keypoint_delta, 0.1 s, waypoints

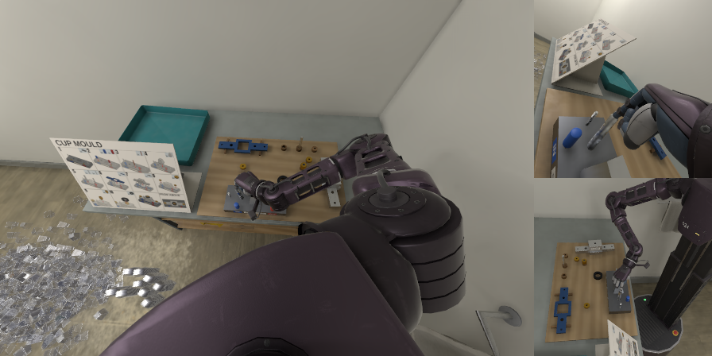R -102 594 276, -33 93 19, -67 -37 65, 0, tips 17 37 68, 20 46 106, 5 37 62, -8 33 56, -18 32 50. Base. Head -28 62. Camera 722, 0 88 47, 100 0 0

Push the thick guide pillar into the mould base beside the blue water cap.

R498520500509503493509504493t500500500i498479490m500500500r500500500l500500500 B500501501 E504500
